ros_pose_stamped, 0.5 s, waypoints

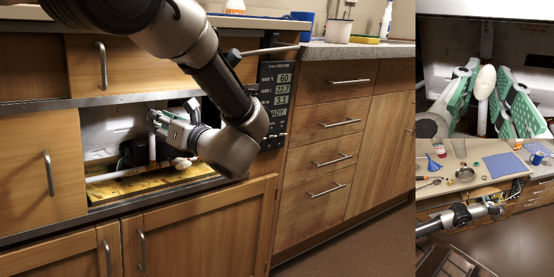R 103 -811 728, 80 -60 1, -58 -78 -22, 25. Camera -153 -100 966, 17 -92 -35, -98 -20 5
pose: {position: {x: 0.1026, y: -0.8109, z: 0.7278}, orientation: {x: 0.639, y: -0.294, z: 0.696, w: 0.145}}
gripper: {position: 0.0247}

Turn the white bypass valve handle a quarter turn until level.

pose: {position: {x: 0.1026, y: -0.8106, z: 0.7280}, orientation: {x: 0.438, y: -0.554, z: 0.682, w: -0.189}}
gripper: {position: 0.0000}
